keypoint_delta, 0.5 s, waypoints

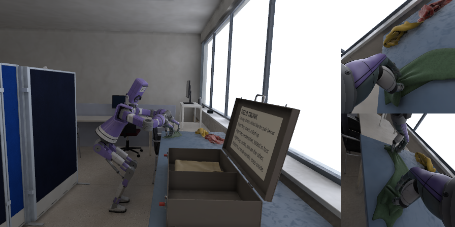R -7 516 2312, 0 100 0, 68 0 73, 23, tips 15 28 124, 21 65 125, 4 66 125, -12 66 121. L 76 517 2542, 0 100 0, -99 0 -15, 21, tips 15 -29 125, 21 -65 126, 4 -65 125, -13 -65 122. Base. Camera 543, 0 12 99, 100 -3 0

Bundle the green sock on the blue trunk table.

R495500494488500488512500513t500492500i500509500m500508500r500509500 L500500500483500497517500503t500508500i500492500m500492500r500492500 B500500500
